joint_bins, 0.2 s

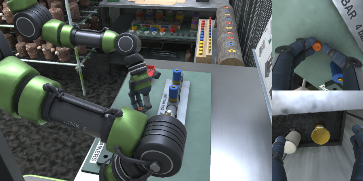R joints 5 45 31 -3 -116 -5, 624 -271 88, 0 0 -100, 100 0 0, 126, tips 0 -75 146, 12 74 147, -12 74 147. L joints -3 10 77 29 -61 129, 569 151 27, -3 3 -100, 69 -72 -4, 11, tips 0 15 145, 12 -12 147, -12 -13 146. Torso joints 829. Base. Camera 728 -549 617, -20 79 -58, 98 21 -4

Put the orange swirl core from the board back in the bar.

128 128 128 128 128 128 255 128 128 128 128 128 128 128 128 128 128 128 128 128 128 128 0 128 126 129 128 129 128 128 130 128 128 128 128 128
